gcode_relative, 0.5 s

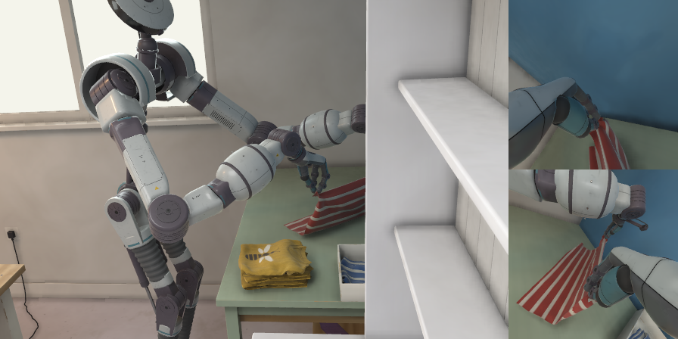R 632 -22 973, 8 9 -99, 63 76 12, 0, tips 20 53 151, 36 60 153, 6 65 153. L 897 287 970, 11 15 -98, -63 -75 -19, 0, tips 22 -52 152, 32 -67 154, 5 -64 152. Base. Camera 907 -1690 1685, -26 90 -35, 96 26 -7

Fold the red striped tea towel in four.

T1 G91 G1 X11.6 Y-10.2 Z-17.3 A-0.4 B0.4 C0.1 S0.0
T2 G91 G1 X12.1 Y-9.7 Z-17.6 A-0.6 B0.4 C0.3 S0.0
